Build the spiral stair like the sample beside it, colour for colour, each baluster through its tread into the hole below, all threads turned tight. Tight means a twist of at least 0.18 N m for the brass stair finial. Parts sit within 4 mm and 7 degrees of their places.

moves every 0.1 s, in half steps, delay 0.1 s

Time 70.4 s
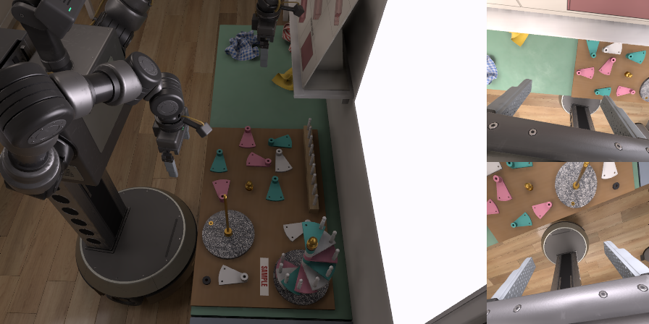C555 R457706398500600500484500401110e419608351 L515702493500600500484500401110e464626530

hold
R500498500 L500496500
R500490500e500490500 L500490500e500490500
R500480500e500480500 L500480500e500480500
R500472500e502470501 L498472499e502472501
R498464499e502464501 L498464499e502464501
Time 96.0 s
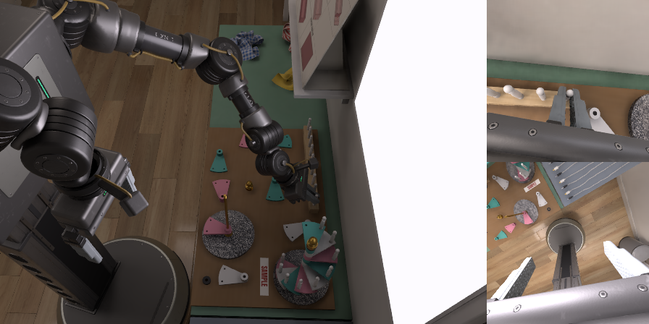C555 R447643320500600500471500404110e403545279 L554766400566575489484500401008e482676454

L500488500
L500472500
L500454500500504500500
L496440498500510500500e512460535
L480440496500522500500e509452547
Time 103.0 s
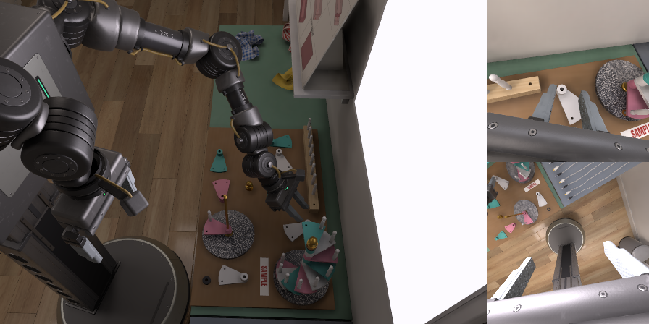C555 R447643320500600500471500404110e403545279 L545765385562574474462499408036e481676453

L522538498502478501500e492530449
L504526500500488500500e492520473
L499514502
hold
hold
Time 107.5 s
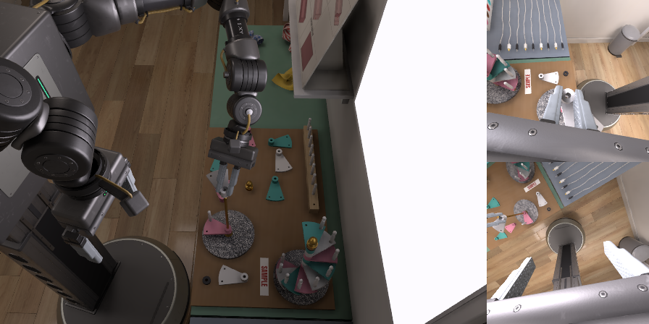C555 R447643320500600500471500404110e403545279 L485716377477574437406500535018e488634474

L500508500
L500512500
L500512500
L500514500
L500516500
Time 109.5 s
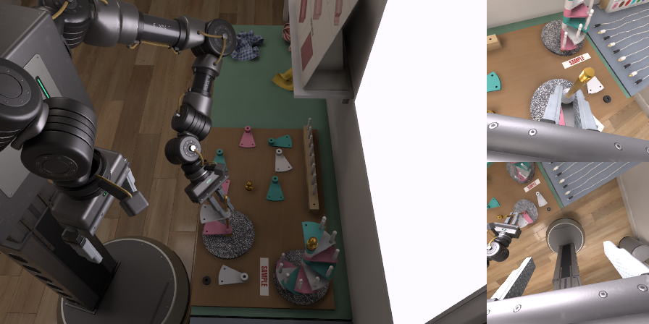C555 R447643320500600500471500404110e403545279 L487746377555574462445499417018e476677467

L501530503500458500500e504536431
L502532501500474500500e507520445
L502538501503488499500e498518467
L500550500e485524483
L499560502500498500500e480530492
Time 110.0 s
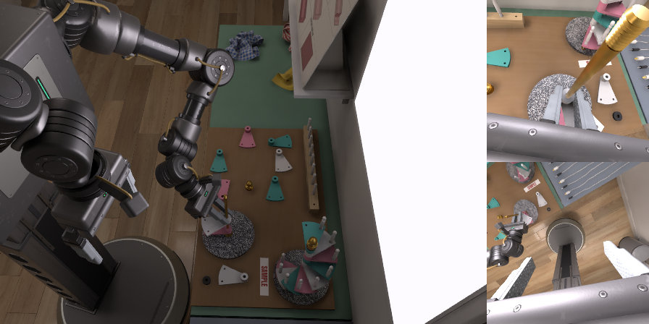C555 R447643320500600500471500404110e403545279 L487757378562574476464500407018e475685455

L499550502e483524495
L500532500
L500518500
L500510500
hold
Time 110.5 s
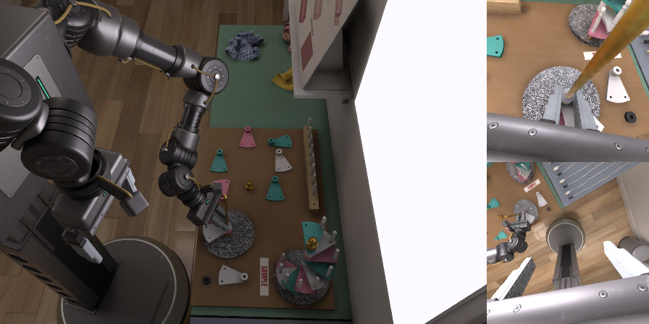C555 R447643320500600500471500404110e403545279 L487766378562574476465500406018e472689454

hold
hold
hold
L500500500500500500514
hold
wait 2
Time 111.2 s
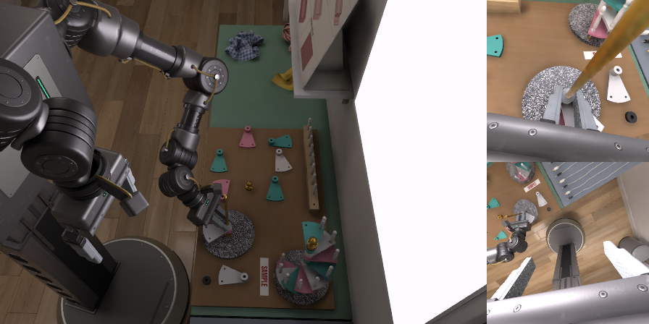C555 R447643320500600500471500404110e403545279 L487766378562574476465500406031e472689454

hold
hold
L496494500
L488486504
L481476510501496503500
L475470514502488505500
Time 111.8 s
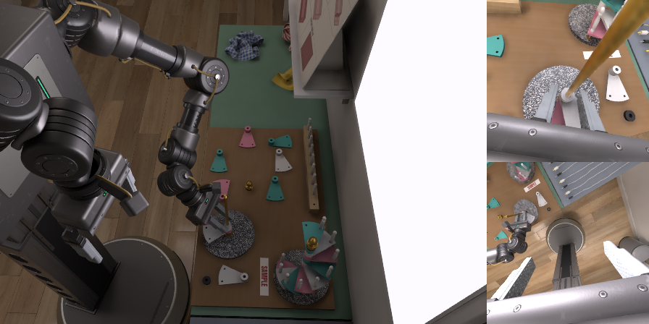C555 R447643320500600500471500404110e403545279 L486764378562575476465500406032e473687454

L474470526504474512500
L478472543503458519500
L489482565504448521492
L502492581503444525500
L513500591498444525500e402556551
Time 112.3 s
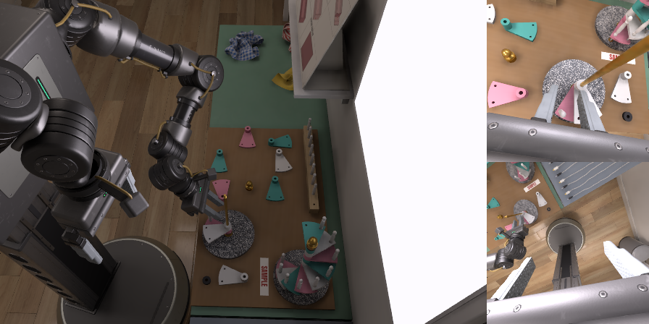C555 R447643320500600500471500404110e403545279 L481757390554584499499499400030e460697464

L521502597497444524500
L536502597495446524500
L550504594494450521500
L569502580496464516500
L590500565496480509500
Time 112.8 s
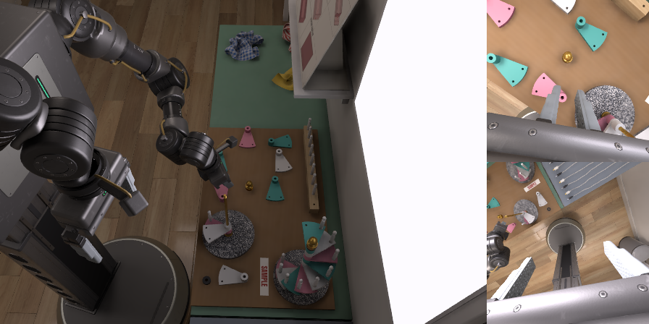C555 R447643320500600500471500404110e403545279 L490757415529595514546500411024e439708466

L604500542499498502500
L611502519504516495500
L616498502506528490500
L616498491508536486500e497520374
L613498483507540483500e502508378
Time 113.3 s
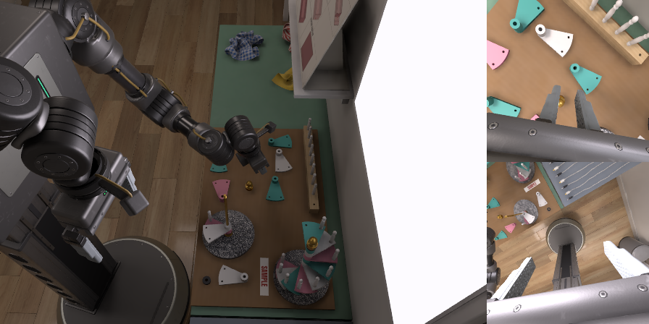C555 R447643320500600500471500404110e403545279 L518757423531594512538500407024e437716439

L611498476506542479500
L595498467504542474500
L576498457504540469500
L557502456503536467500
L544508460499534465500
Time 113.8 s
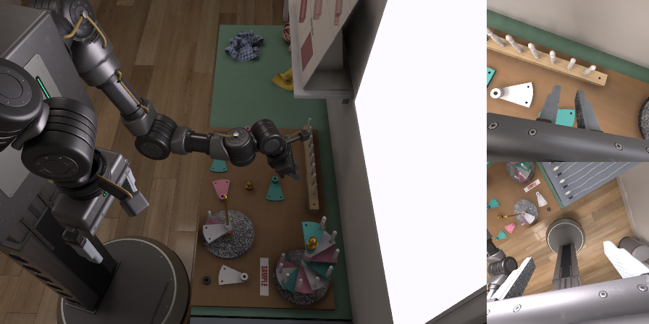C555 R447643320500600500471500404110e403545279 L542757416552585501501500400024e437715417

L534514469497528471500
L525514480498518480500
L515508489498510488500
L507504494
hold
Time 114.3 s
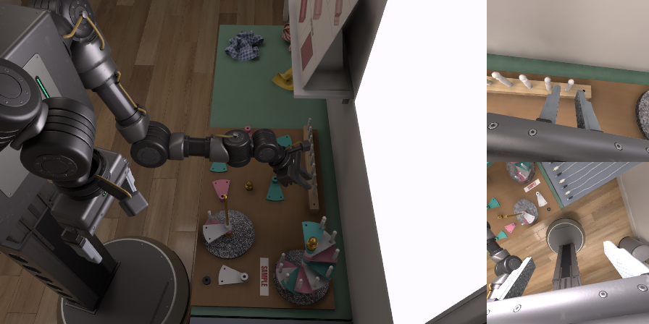C555 R447643320500600500471500404110e403545279 L549760411566575489484500401024e435715414

hold
hold
L501498498
hold
L501498498
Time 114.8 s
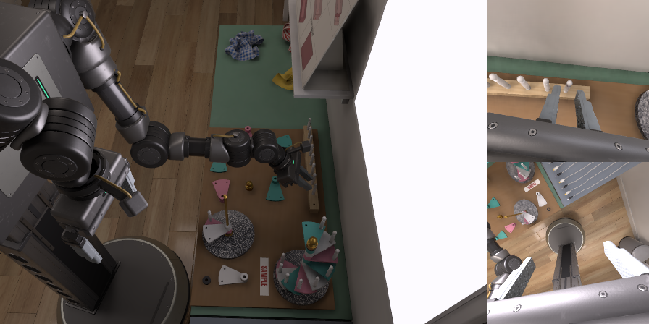C555 R447643320500600500471500404110e403545279 L549760410566574489484500401024e435715414

L501498498
hold
L500500500
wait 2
L504506500
L510512497
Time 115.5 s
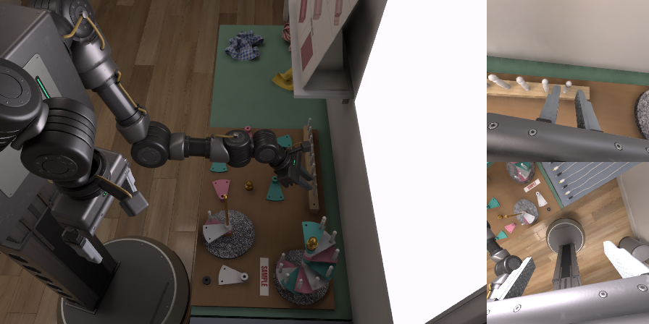C555 R447643320500600500471500404110e403545279 L550760410566574489484500401024e436714414

L516518498
L520522498
L519520497
L512514498
L506508500
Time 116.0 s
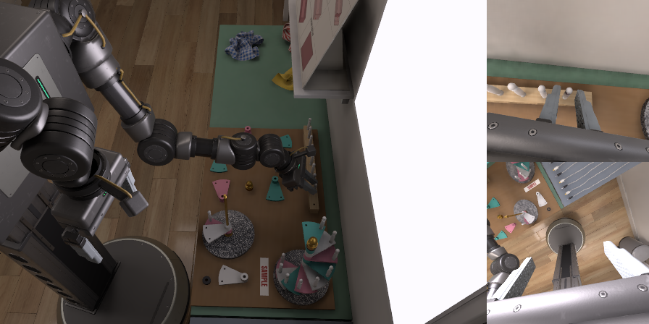C555 R447643320500600500471500404110e403545279 L554765410566574489484500401024e441713415

L503502499500500500476
hold
L500500500
hold
hold
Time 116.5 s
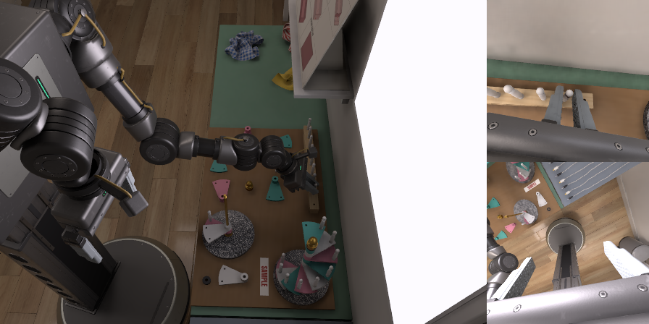C555 R447643320500600500471500404110e403545279 L555766409566574489484500401008e442712415

hold
L500498500
L500488500
L500474500
L498456499500498500500
L494444500499498497500
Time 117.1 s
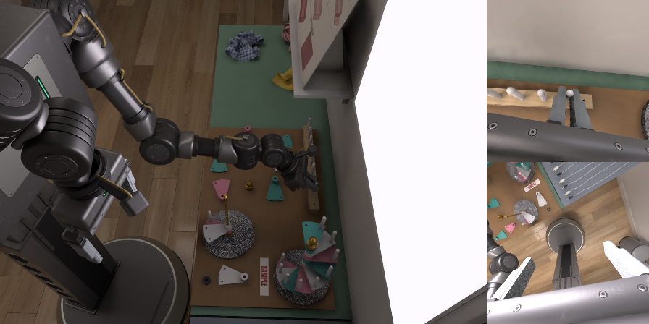C555 R447643320500600500471500404110e403545279 L555762410566574489484500401008e441713415

L476454497500496496500
L452472496499494493500
L424486495499492491500
L405494496499492491500e393528498
L388496493498492488500e377526511
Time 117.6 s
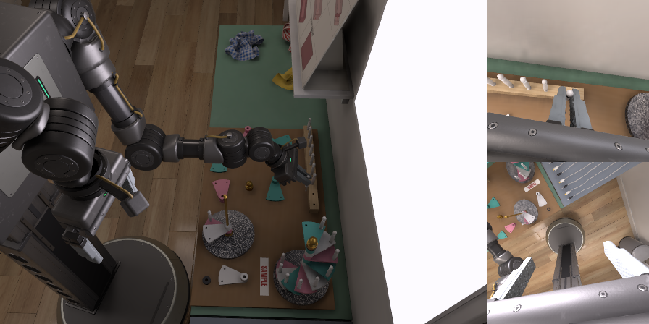C555 R447643320500600500471500404110e403545279 L542753409570571492489500401008e422718413

L387496491499492487500e375522531
L383496489499494487500e374512533
L388496489500500489500e381504544
L391496482500510489500e387496555
L397496478497522490500e394490565
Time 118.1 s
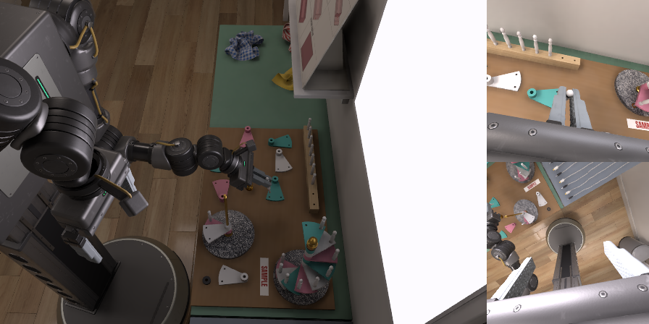C555 R447643320500600500471500404110e403545279 L511752406578563494492500400008e390721423

L420494474497536492500e427490585
L442494468498548495500e469492613
L459494464499556497500e515492638
L468496463500562500500e553488645
L468496463500566504500e581484634
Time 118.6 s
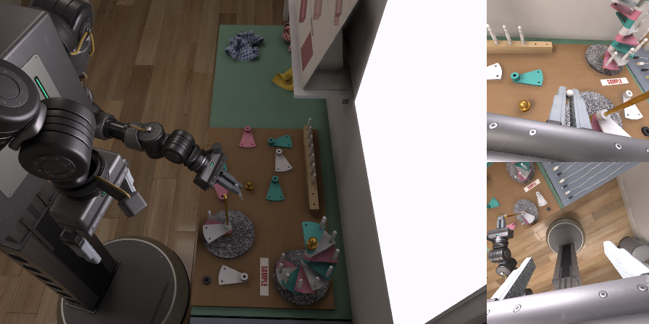C555 R447643320500600500471500404110e403545279 L493749397573558463454501411008e384718452

L462496461501566507500e598480615
L456494459506566507500
L455494458508564507500
L452494459512566507500
L452494459512564507500
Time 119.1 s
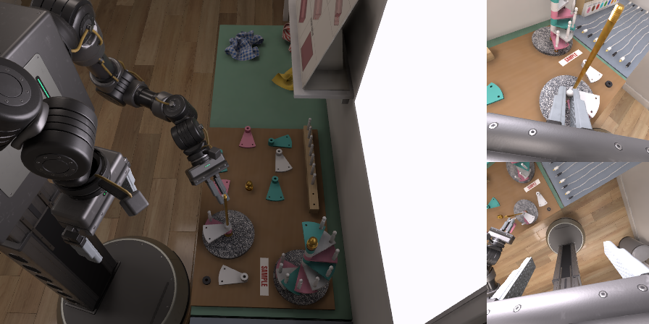C555 R447643320500600500471500404110e403545279 L482748386538563432412500452008e411712473

L451496461513564505500
L456498465514562503500
L467508476514556503500e610472484
L480518485512548503500e599466490
L493522495508530501500e566472497
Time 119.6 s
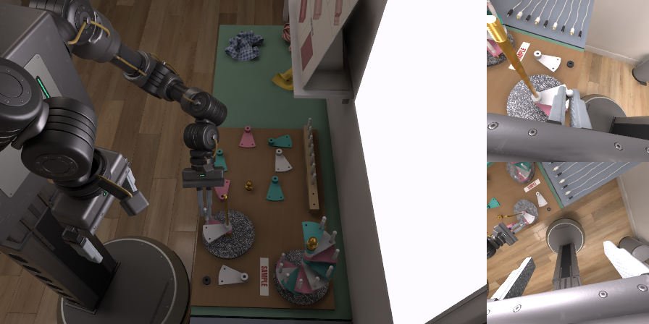C555 R447643320500600500471500404110e403545279 L470748376497572431400500505008e439706472

L500520500504516500500e533484498
L501512503e513494501
hold
hold
hold
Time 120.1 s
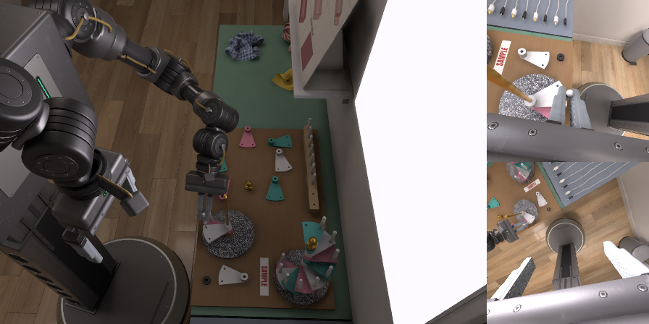C555 R447643320500600500471500404110e403545279 L470752376489574434401500516008e443704472

hold
L502502501
L502506501
L500510500501500498500
L498510499
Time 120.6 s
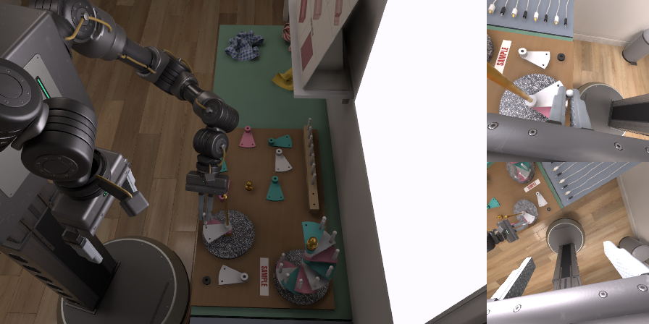C555 R447643320500600500471500404110e403545279 L470753376489574434401500516008e443704472

L500510500
L500510500
L500512500
L500512500
L501510498
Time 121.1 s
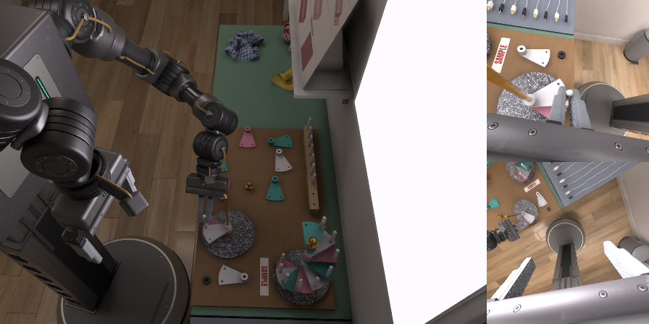C555 R447643320500600500471500404110e403545279 L470756376490575434401500516008e442705471

L501510498
L501510498
L500512500
L500512500
L500510500
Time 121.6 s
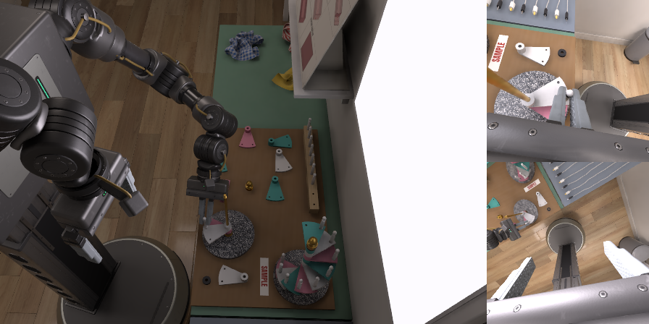C555 R447643320500600500471500404110e403545279 L470759376490575434401500516008e441706470

L499508502
L498506504
L499504502
hold
L500500500
